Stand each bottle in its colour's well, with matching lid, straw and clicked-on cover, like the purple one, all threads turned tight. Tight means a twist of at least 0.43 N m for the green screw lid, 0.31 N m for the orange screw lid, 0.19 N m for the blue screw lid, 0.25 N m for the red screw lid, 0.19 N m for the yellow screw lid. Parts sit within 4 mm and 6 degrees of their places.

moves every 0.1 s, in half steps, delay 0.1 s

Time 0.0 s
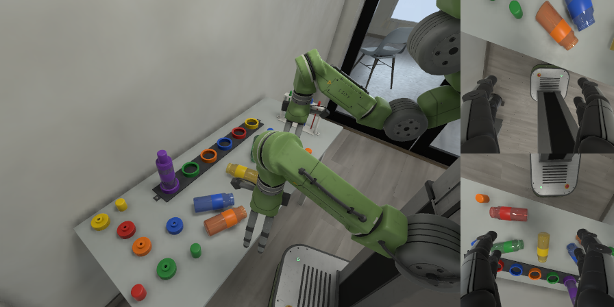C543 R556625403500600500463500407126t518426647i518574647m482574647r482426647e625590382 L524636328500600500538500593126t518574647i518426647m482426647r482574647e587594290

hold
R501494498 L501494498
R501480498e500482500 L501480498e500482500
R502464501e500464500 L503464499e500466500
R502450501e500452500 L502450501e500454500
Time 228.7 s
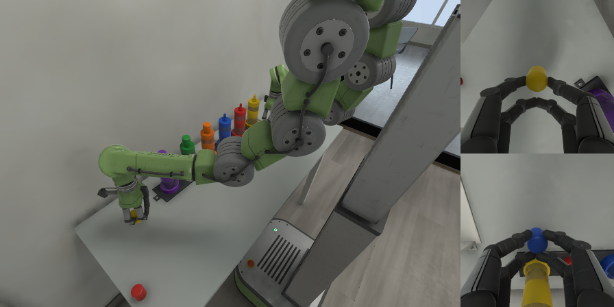C543 R558668489500600500435500424014t519485646i518516646m482504640r482491643e600607424 L431668355500600500491500600026t519520645i518478646m482495640r482503640e508598348

Ri503488495m502499499 B495456500
Ri503488495m502499499 B496468500
Ri503487495m502498499r500505498 B498482500
Rt499506498i503486494m502497499r500506498
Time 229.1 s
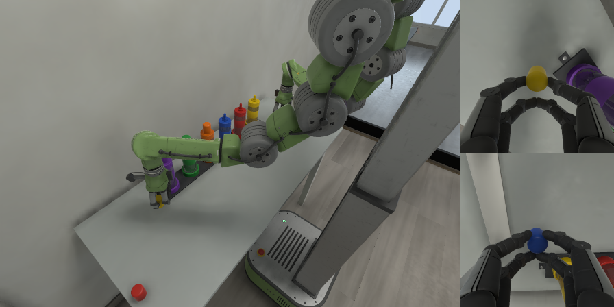C543 R572668503499600500436499424014t519485646i518516646m482504640r482491642e614607437 L445667369500600500491500600026t519520645i518478646m482495640r482503640e521598362

Rt499507497i503485494m502496498
Ri503485494m502496498
Ri503486494m502497498
Rt498506498i503486495m502497499
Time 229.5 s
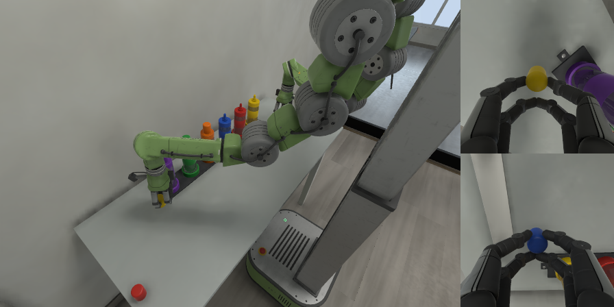C543 R572668503500600500436500424014t519485645i518516646m482504640r482491643e615607438 L445668369500600501491499600026t519520645i518478646m482495640r482503640e522598363

Ri503486495m502497499 Li501560445
Ri503486494m502496498
Ri503487494m502497498
Rt499506498i503488495m502497499r500504498 Li501560445
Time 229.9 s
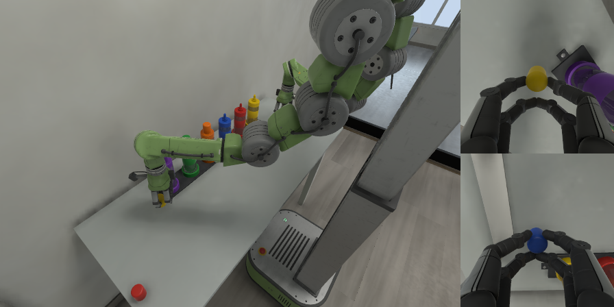C543 R573668503500600500435500424014t519485646i518516646m482504640r482491643e615607438 L446668369500600500491500600026t519520645i518478646m482495640r482503640e522598363

Ri503488495m502498499 Li501560445
Rt499505498i503488495m502498499 L501498498i501560445
R505500496i503489496m502498499 L502484501500504500500i501560445
R509500491i503489496m502498499 L505466503500508500500i501560445
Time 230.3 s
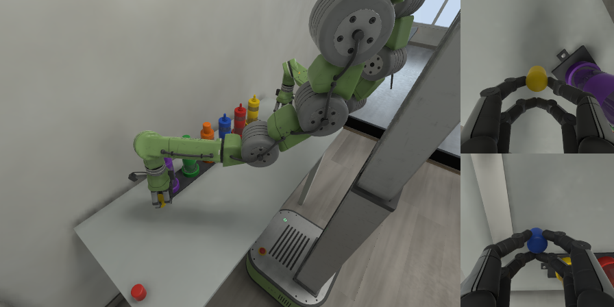C543 R573668503500600500436500424014t519485646i518516646m482503640r482491643e615607438 L445668369500600501491499600026t519520645i518478646m482495640r482503640e522598363

R515500485i503488495m502498499 L507436504500516500500i501560445
R521498479i503488495m502498499 L508410507500522500500i501560445
R525498475i503488495m502498499 L511396513500526500500i501560445
R528500474t498506498i503488495m502498499 L516394520500526500500i501560445
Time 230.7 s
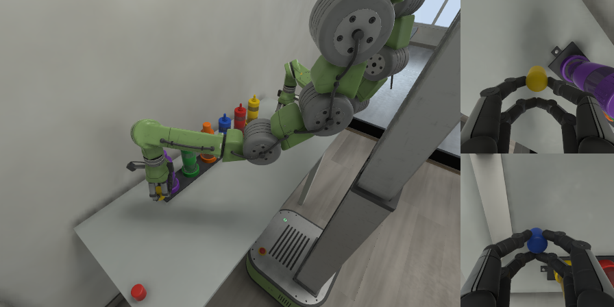C543 R575668500500600500436500424014t519485646i518516646m482503640r482491643e617607435 L446656370500600501502499600026t519520645i518478646m482495640r482503640e523596363

R521500482i503488495m502498499 L525398532500528500500i501560445
R515498490i503488495m502498499 L535406544501528498500i501560445
R507500495i503488495m502498498e503502495 L545420559499528497500i502560445e522456514
Ri503488496m502498499e501504498 L553436570499528497500i502560445e531448515
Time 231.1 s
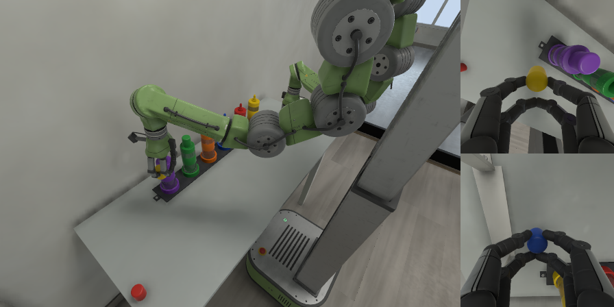C543 R580668496500600500436500424014t519485646i518516646m482504640r482491643e620607430 L451635376499600501521499598026t519520645i518478646m482495640r482503640e526589364

Ri503489496m502498499e499504502 L559454579499528497500i502560445e538450514
Ri503488495m502497499e499504502 L564468583501528498500i502560445e537466511
Ri503488495m502497499 L567484585501528498500i502560445
Rt499505498i503488495m502498499 L568494588500528500500i502560445
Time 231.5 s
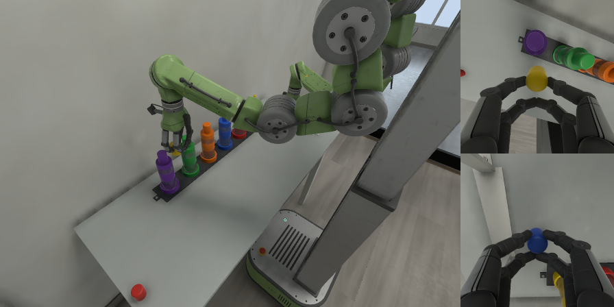C543 R580668496500600500436500424014t519485646i518516646m482504640r482491643e620608430 L461625390500600500538500592026t519520645i518478646m482495640r482503640e533580367

Ri503489496m502498499 L568498588500528500500i502560445
Ri503489496m502498499r500504499 L566500587501528498500i502560445
Ri503489496m502498499 L566500587501528498500t499456471i502560445
Ri503489496m502498499 L566500587503526499500i502560445
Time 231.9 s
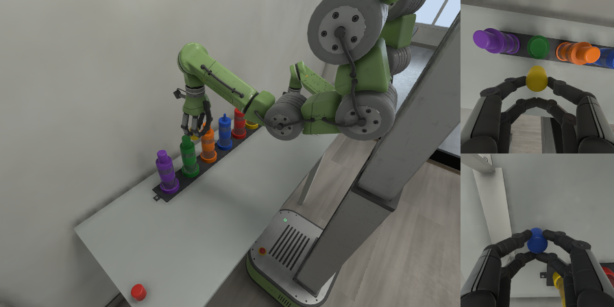C543 R580668496500600500436500424014t519485646i518516646m482504640r482491643e620608430 L477624411499600499558501581026t519520645i518478646m482495640r482503640e539580369

Ri503489495m502499499 L568498588503526499500i502560445
Ri503490496m502499500r500503499 L566498587501528498500t501456471i502560445
Ri503490496m502499500 L566500587501528498500i502560445
Ri503490496m502499500 L566500587503528499500i502560445
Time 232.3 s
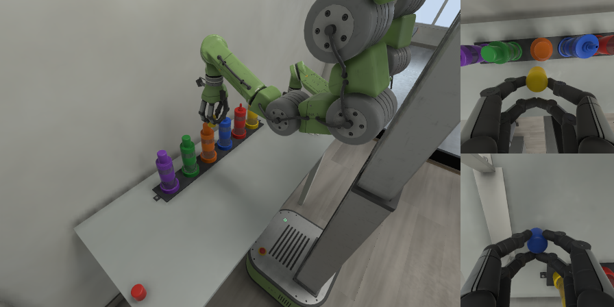C543 R580668496500600500436500424014t519485646i518516646m482504640r482491643e620608430 L490624429500600500573501568026t517520645i518478646m482495640r482503640e540580374

Ri503490496m502499499 L568498588503528499500i502560445
Ri504490496m502499499 L568498588501528498500i502560445
Ri504490496m502499499 L565500589501526498500i502560445
Ri504490496m502499499 L565500589503526499500i502560445
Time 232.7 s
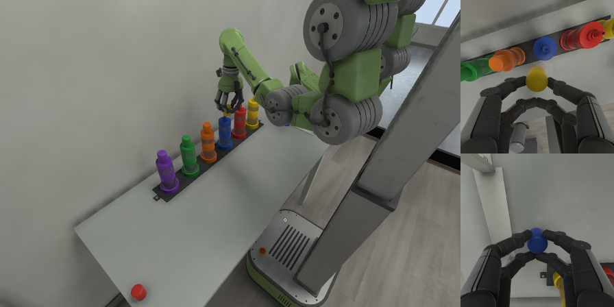C543 R580668496500600500436500424014t519485646i518516646m482504640r482491643e620608430 L503624446500600500584500554026t518520645i518478646m482495640r482503640e540579383

Ri504489496m502499499 L566498587503528499500i502560445
Ri504489495m502499499r500504498 L566498587503528499500i502560445
Ri504489495m502498499 L566498587503528499500i502560445
R501498498i504488495m502498499 L565498589503528499500i502560445
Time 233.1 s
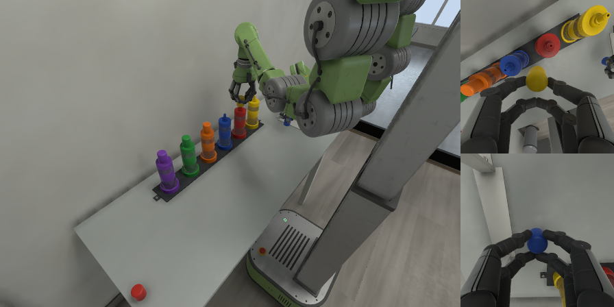C543 R580668496500600500436500424014t519485646i518516646m482504639r482491643e620608430 L519624467500600499594500534026t518520645i518478646m482495640r482503640e541577395

Rt498506498i504487495m502497499r500505498 L564498586503526499500i502560445
Rt498507497i504487495m502496498r500506497 L560498581503524499500i501560445
Ri504487495m502496498 L546498562503520499500i501560445
Ri504487495m502496498 L530498542503514499500i501560445
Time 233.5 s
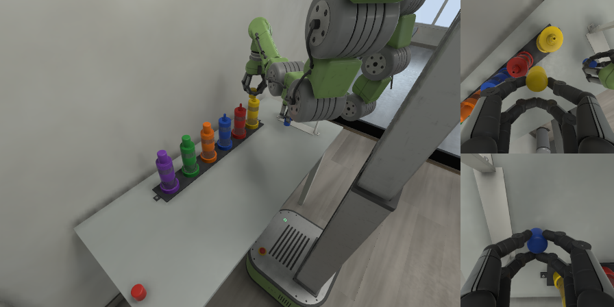C543 R580668496500600500436500424014t519485646i518516646m482504639r482491643e620608430 L532624485500600499599500515026t518520645i518478646m482495640r482503640e544573410

Ri504486494m502496498 L513498518i501560445
Ri504486494m502495498r500507497 Li501560445
Ri504485494m502495497 Li501560445
Ri504485494m502495497 Li501560445
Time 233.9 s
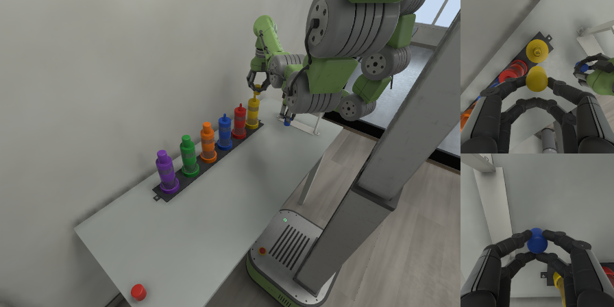C543 R580668496500600500436500424014t519485645i518516645m482504639r482491642e620608430 L536624491500600500600500509026t518520645i518478646m482495640r482503640e546571415

Rt499508497i504486494m502495497 L501498498i501560445
Ri504486495m502495498 Li501560445
Ri504485495m502494498 L500500504i501560445
Ri504485494m502495498 L498504515i501560445
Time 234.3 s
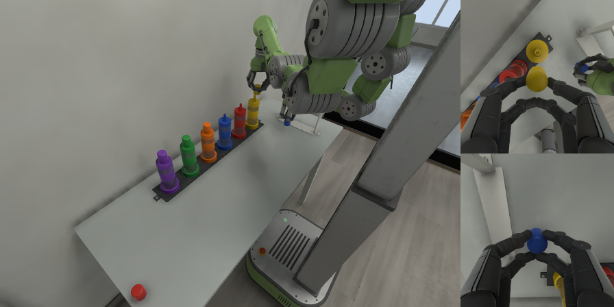C543 R580668496500600500436500424014t519485645i518516645m482503639r482491642e620608430 L536624491500600500600500509026t518520645i518478646m482495640r482503640e546571415

Rt498507497i504486494m502495497 L498514529501500503500i501560445
Ri504487495m502496498r500506498 L496532544i501560445
Rt498506498i504488495m502497499r500505498 L496548544503502504500i501560445
Ri504488495m502497499 L497554526i501560444
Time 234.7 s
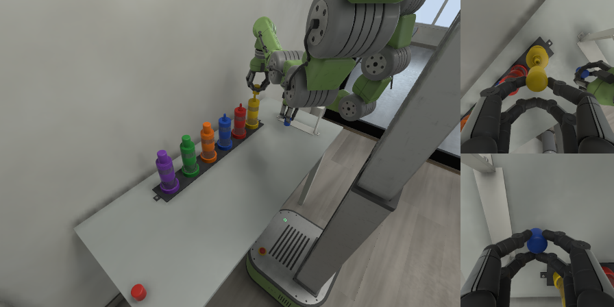C543 R580668496500600500436500424014t519485646i518516646m482503639r482491643e620608430 L536628497499600500600501509026t518520645i518478646m482495640r482503640e545569421

Ri504488496m502497499 L499552506i501560444
Ri504489496m502498499r500505498 L500540496i501560444
Ri504490496m502499499r500504498 L500528496i501560445
Rt499505498i504490496m502499500 L501526498i501560445
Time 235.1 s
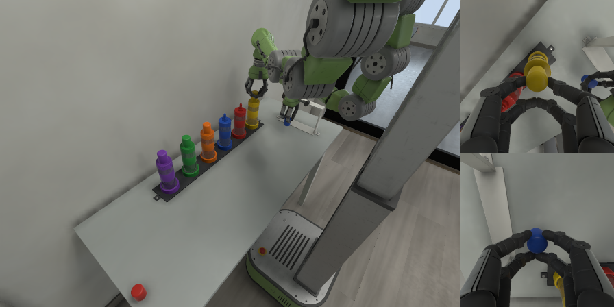C543 R580668496500600500436500424014t519485646i518516646m482503640r482491643e620608430 L535638501498600500600502508026t518520645i518478646m482495640r482503640e545571424

Ri504490496m502499500r500503499 L500526500i501560445
Ri504490496m502499500 L499532497i501560445
Ri504490496m502499500 L499534497t501456470i500560449
Ri504490496m502500500
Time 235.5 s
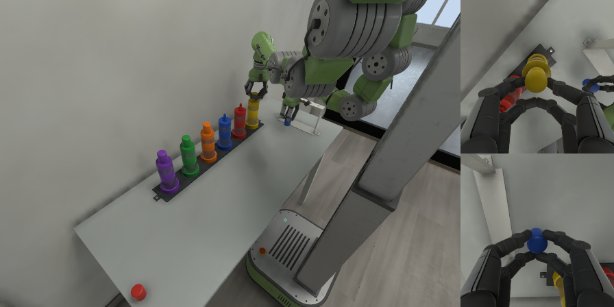C543 R580668496500600500436500424015t519485646i518516646m482503640r482491643e620608430 L536640502498600503600502508026t518519644i518477645m482495640r482503640e545572424

Ri504490496m502500500
Ri504490496m502500500
Ri504491496m502500500
Ri504491496m502500500 Lt499462476i500559458m500539467r500462467
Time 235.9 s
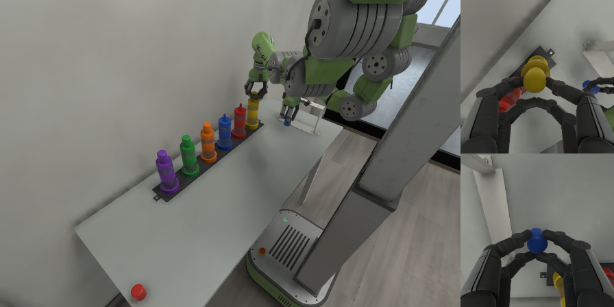C543 R580668496500600500436500424015t519485646i518516646m482503640r482491643e620608430 L536641503498600504600502508026t519517643i518475644m482495640r482503640e545572425

Ri504490496m502500500 L500518491496500500500t500481492i500533488m500521488r500480488
Ri504490496m502499500 L500502496498500499500t500501500i500501501m500501500r500499500
Ri504489496m502499500r500504498 L501498498498500499500i500500501m500499500r500501500
Ri504489496m502499499 L500498500t500501499i500499499
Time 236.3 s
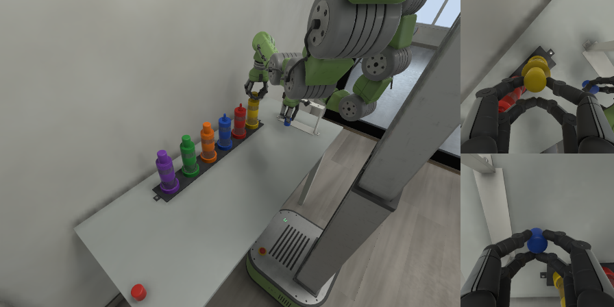C543 R580668496500600500436500424015t519485646i518516646m482503640r482491643e620608430 L536640503497600505600502508029t519519644i518474645m482493641r482505641e546573424

Ri505489496m502499499 Lt500501499i500499499m500499499r500500499
Ri505489496m502499499 L501498494t500503500i500498499m500498499r500502499
Rt498506498i505488495m502498499r500505498 L501490494t500511503i500492501m500484504r500517504
Ri505488495m502497499 L500478496t500512503i500491501m500481505r500521505
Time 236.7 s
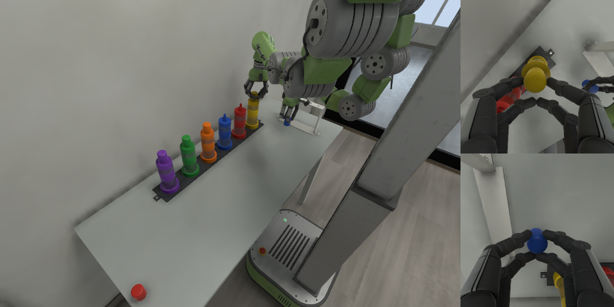C543 R580668496500600500436500424015t519485646i518516646m482503639r482491643e620608430 L536640503498600503600502508035t519522643i518471645m482490641r482507641e546572424

Ri505487495m502497499 L499460497t500508502i500495501m500483504r500519504
Ri505488495m502497499 L499444497t500502501i500500501m500490502r500511502
Ri505488495m502497499 L499444497i500503501m500494501r500506501
Ri505489496m502498499 L502458497i500504501
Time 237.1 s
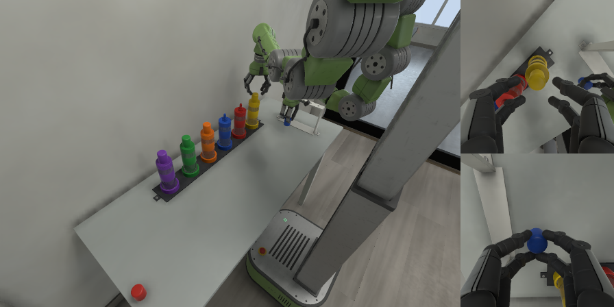C543 R580668496500600500436500424014t519485646i518516646m482503639r482491643e620608430 L536631503498600504600502508050t519532646i518465646m482471646r482529646e546570424

Ri505489496m502498499 L502478497i500503500
Ri505489496m502498499r500504498 Lr500501501
Ri505489496m502498499
Ri505489496m502498499 Lr500501500
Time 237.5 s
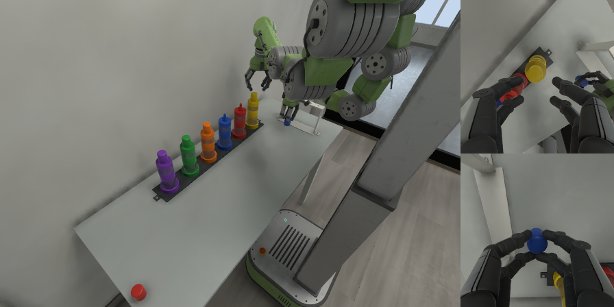C543 R580668496500600500436500424014t519485646i518516646m482503639r482491643e620608430 L536627503498600504600502508047t519531646i518468647m482469646r482531646e546568424

Ri505489496m502499500
Ri505489496m502498500
Ri505489496m502498500 L500498496
Ri505490496m502498499 L498498495
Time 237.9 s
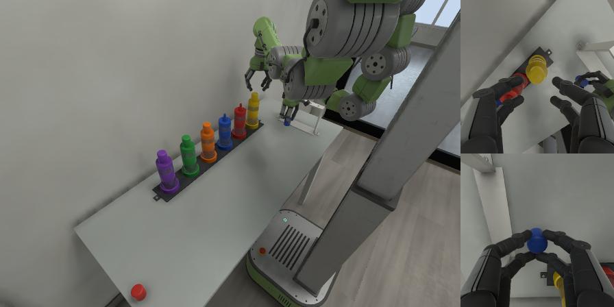C543 R580668496500600500436500424015t519485646i518516646m482503640r482491643e620608430 L536627503498600503600502508047t519531646i518469647m482469646r482531646e546568424

Rt499505498i505490496m502499499
Ri505490496m502499499
Ri505490496m502499500
Rt498506497i505489495m502498499
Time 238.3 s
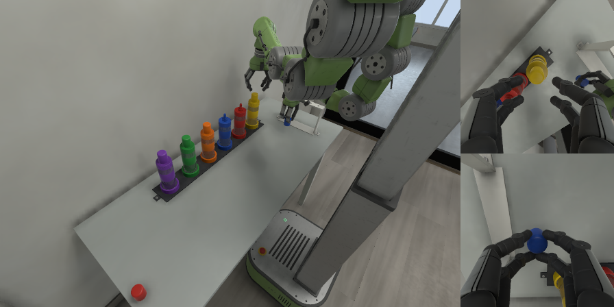C543 R580668496500600500436500424015t519485646i518516646m482503639r482491643e620608430 L536627503498600503600502508047t519531646i518469647m482469646r482531646e546568424

Ri505488495m502498499r500505498
Ri505488496m502497499 B497503500
Rt499509497i505485494m502495497r500508496 B489512500
Rt499510496i505483493m502493496r500510495 B480523500
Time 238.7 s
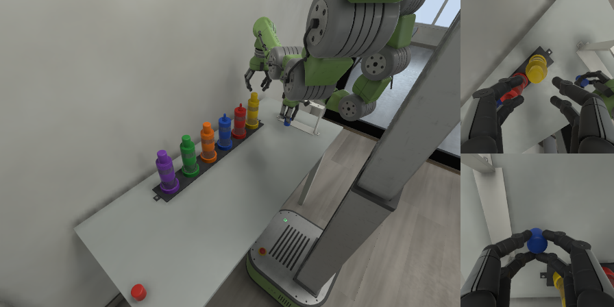C543 R580668496500600500436500424014t519485645i518516646m482503639r482491643e620608429 L536628502498600503600502508047t519531646i518469647m482469646r482531646e546568423

Ri505483493m502493496 B475528500
Ri505484493m502493497 B478525501
Ri505484493m502494497r500509496 L500494488502500501500 B488514501
Ri505484493m502494497
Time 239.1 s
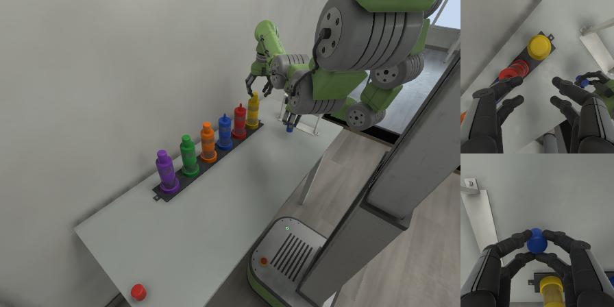C543 R580668481500600500436500424014t519485645i518515646m482503639r482492642e621608415 L536627488498600504600502508047t519531646i518469647m482469646r482531646e546569409

Ri505485493m502494497
Ri505485493m502494497
Rt498509497i505485494m502494498
Ri505485494m502494498 L501496489
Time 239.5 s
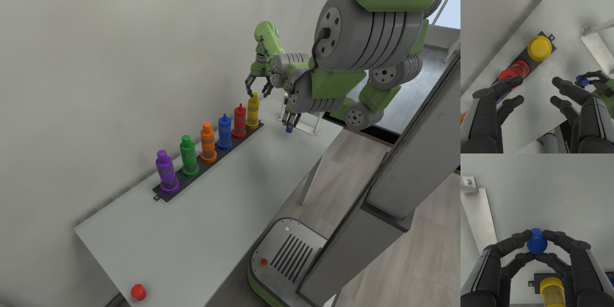C543 R580669483500600499436499424014t519485645i518515646m482503639r482492642e620608415 L536628490497600503600502508047t519531646i518469647m482469646r482531646e546568409

Ri505485494m502494497
Rt498508497i505486494m502495497r500508497
Rt498507497i505487495m502496498r500507497
Rt498506497i505488495m502497498r500506497
